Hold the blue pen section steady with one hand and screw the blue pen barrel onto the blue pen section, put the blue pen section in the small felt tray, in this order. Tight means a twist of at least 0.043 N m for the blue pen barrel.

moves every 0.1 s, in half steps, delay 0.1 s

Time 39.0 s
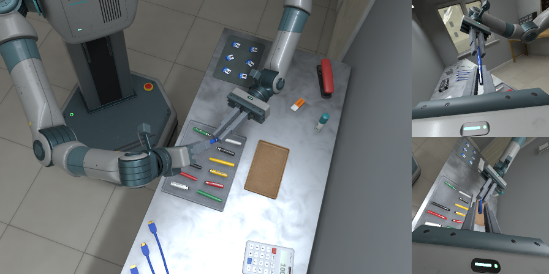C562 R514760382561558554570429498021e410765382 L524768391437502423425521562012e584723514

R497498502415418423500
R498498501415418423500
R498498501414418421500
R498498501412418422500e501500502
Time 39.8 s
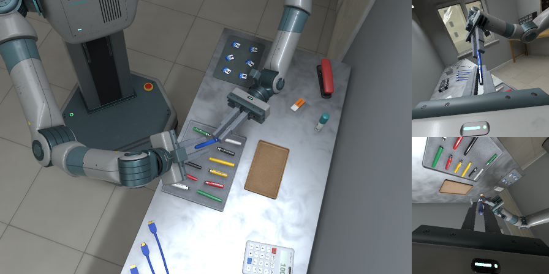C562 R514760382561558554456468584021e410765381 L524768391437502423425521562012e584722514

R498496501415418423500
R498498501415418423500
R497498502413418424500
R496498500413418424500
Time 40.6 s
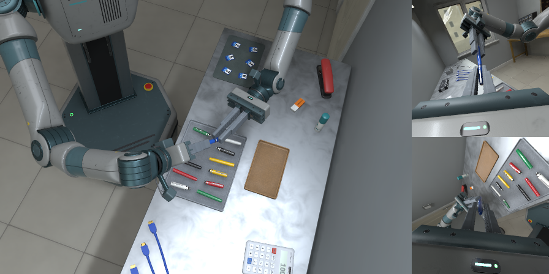C562 R514760382561558554438578487021e410765381 L524768391437502423425521562012e584723514

R498498501442444448500
R498498501469470472500
R498498501489490490500
R497498502496498498487
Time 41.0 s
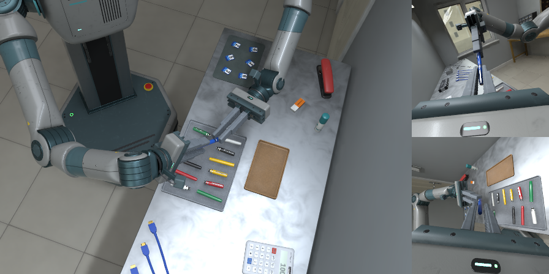C562 R514760382561558554464581454021e409765381 L524768391437502423425521562012e584723514

hold
hold
hold
R498498501505504504500
R498498501529526525500
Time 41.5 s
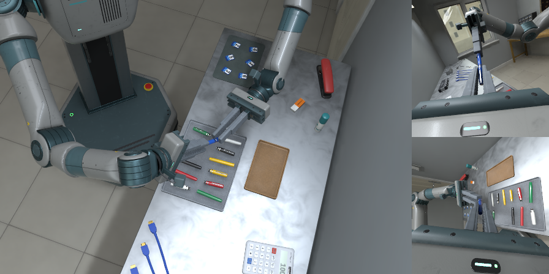C562 R514760382561558554464581453012e409765381 L524768391436501423425521562012e584723514

R498498501556552548500e506500503
R497498502576572566500
R497498502585580573500
R497496502586582575500e506502503
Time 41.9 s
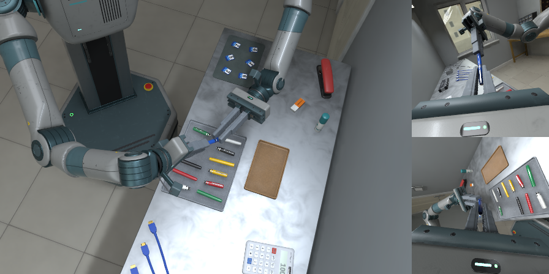C562 R514760382561558554434575494012e409765381 L524768391437501423425521562012e584723514

R498496501587582576500
R498496501587582576500
R498498501587582576500
R497498502587582576500
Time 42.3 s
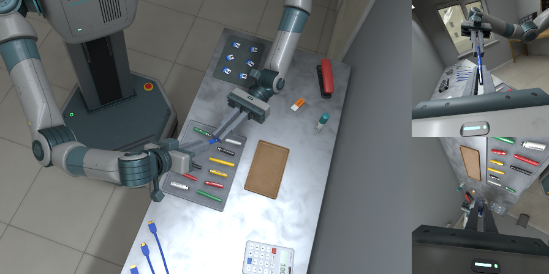C562 R514760382561558554423527558012e410765381 L524768391437501423425521562012e584723514

R496498500587584576500e504502502
R497496499587584576500
R498498501587582576500
R498498501586582575500
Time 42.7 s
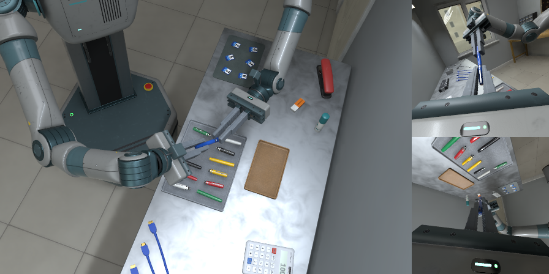C562 R514760382561558554462461584012e410765381 L524768391437501423424521562012e584723514

R498498501586582575500e504502502
R497496499587584576500
R497496499587584576500
R497498499585582577500e506500503
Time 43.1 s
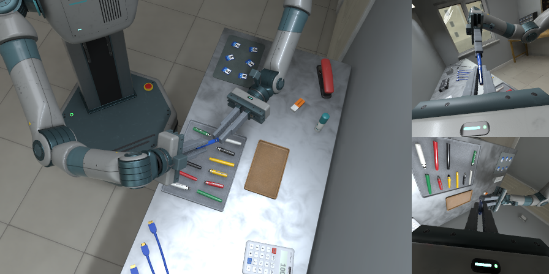C562 R514760382561557555526420555012e410765382 L524768391437501422424521562012e584723514

R497498499585582577500
R497498499587582576500
R497498499587584576500
R497498499587584576500
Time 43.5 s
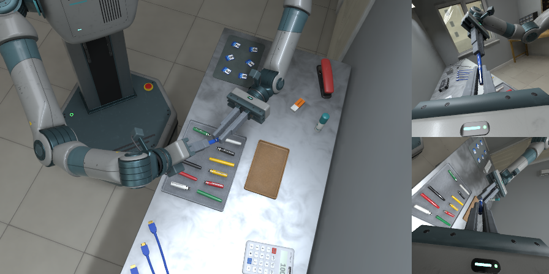C562 R514760382561558555573432490012e411766382 L524768391437502422424521562012e584723514

R497498499585582577500e505500504
R497498499585582577500
R498498501587582576500
R498498501587582576500
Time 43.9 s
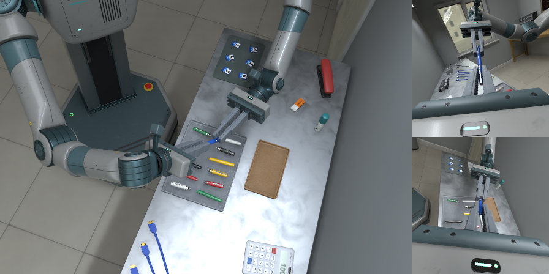C562 R514760382561558554572488432012e411766382 L524768391437502423424521562012e584723514

R496498500582578572500e506502503
R496498500558556552500
hold
hold
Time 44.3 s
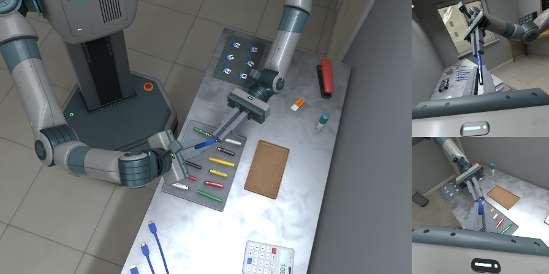C562 R514760382561558554534542416012e411766383 L523768391437502423425521562012e584722514

hold
hold
hold
R498498501500500500514
R498498501500500500509
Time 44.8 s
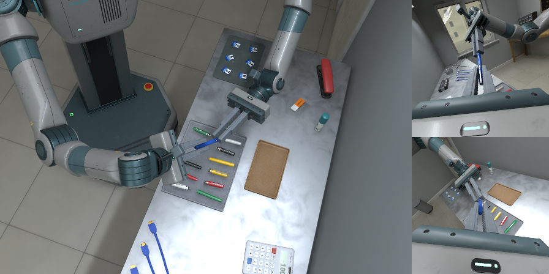C562 R514760382561558554532545417012e411766383 L524768391436502423425522562012e584722514

hold
hold
R497498502485486486500
R497498502457462463500
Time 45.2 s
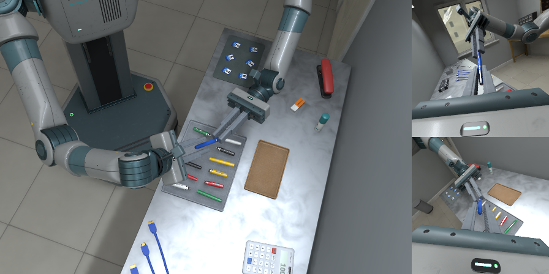C562 R514760382561558554532545417021e411766383 L524768391437502423425521562012e584723514

R496498500433438442500
R496498500419424429500
R497496499414420425500e503496501
R498496501413418424500
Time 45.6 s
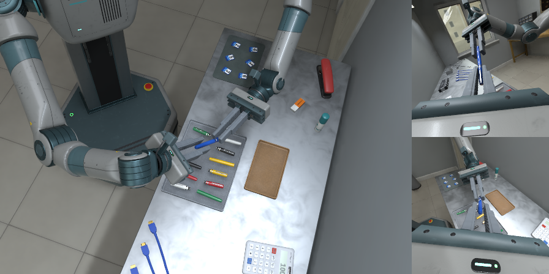C562 R514760382561558554568498426021e411766382 L524768391437502423425521562012e584722514

R497496502413418424500
R497498502413418424500
R496498500415418423500
R497498502415418423500e503500501
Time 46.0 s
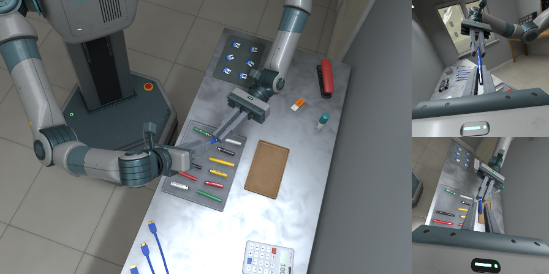C562 R514760382561558554576438480021e410765382 L524768391437502423425521562012e584722514

R498498501413418424500
R498498501412418422500
R498498501412418422500
R496498500413418424500e501500502
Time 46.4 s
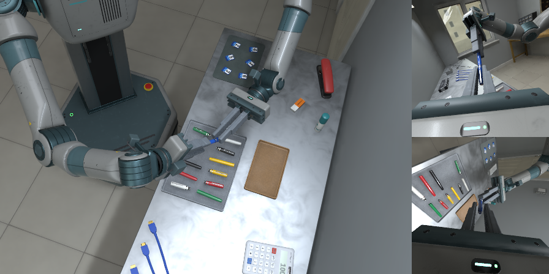C562 R514760382561558554535419547021e410765381 L524768391436502423425521562012e584722514

R497498502413418424500
R497498502413418424500
R497498502413418424500
R496496500413418424500
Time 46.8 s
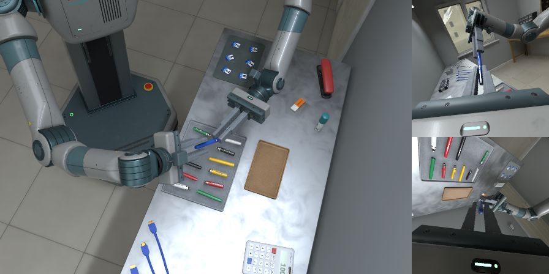C562 R514760382561558554471453583021e410765381 L524768391437502423425521562012e584722514

R498496501415418423500e504500502
R498496501415418423500
R498498501413418424500
R497498502413418424500
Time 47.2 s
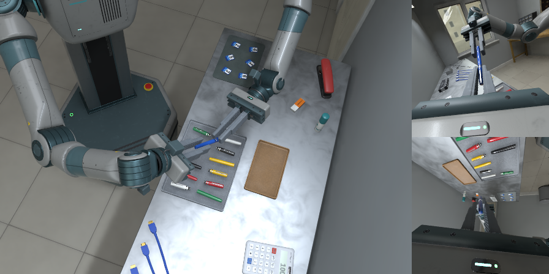C562 R514760382561558554426517565021e410765381 L524768391437502423425521562012e584722514

R497498502412418422500e505500501
R497498502413418424500
R498498501413418424500
R498498501413418424500
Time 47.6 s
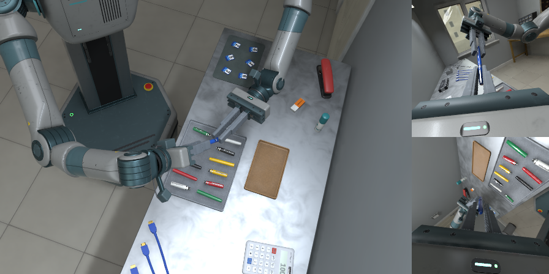C562 R514760382561558554429571505021e410765381 L524768391437502423425521562012e584722514

R497498499427432436500
R496498500455458459500
hold
hold
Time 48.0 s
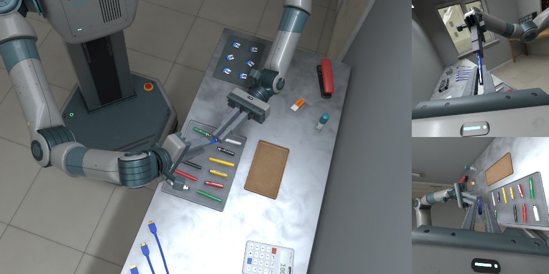C562 R514760382561558554463582456021e409765381 L524768391437502423425521562012e584722514

R497498502499498498487
R498498501500500500500
hold
hold
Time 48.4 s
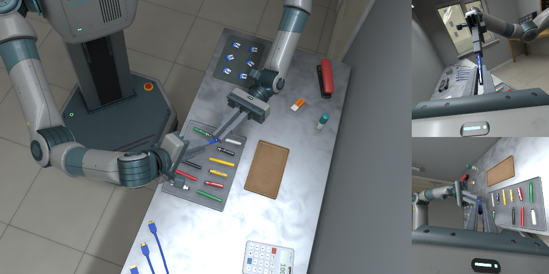C562 R514760382561557554464581454012e409765381 L524768391437502423425521562012e584722514

R497498502515514514500
R497498502541540538500e509500504
R497498502567564558500
R497498502581576571500
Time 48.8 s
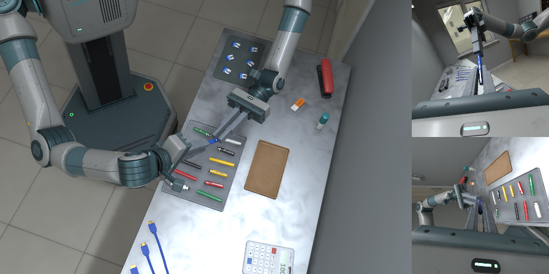C562 R514760382561558554444580478012e410765381 L524768391437501423425521562012e584723514

R498498501586580575500
R498498501587582576500
R498498501587582576500e506500503
R498498501587582576500
